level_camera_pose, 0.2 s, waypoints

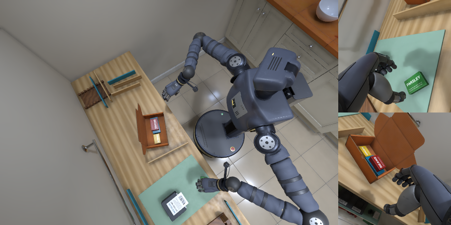R -34 1002 440, -16 99 -1, -80 -14 -58, 60, tips 15 9 125, 21 84 126, 4 84 126, -12 84 122, -28 87 110. L 171 1087 -110, -3 98 -21, 100 1 -9, 61, tips 15 -9 124, 21 -85 126, 4 -85 125, -12 -85 121, -28 -87 109. Base. Camera 1995, -5 95 31, 100 5 0
R492750360484599499420486442060t500500500i500500500m500500500r500500500l500500500 L543772223497598479600501491061t500500500i500500500m500500500r500500500l500500500 B500500500

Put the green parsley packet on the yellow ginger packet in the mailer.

R491750360484599499420486442060 L544781223498598479600500490061i500501500l500501500
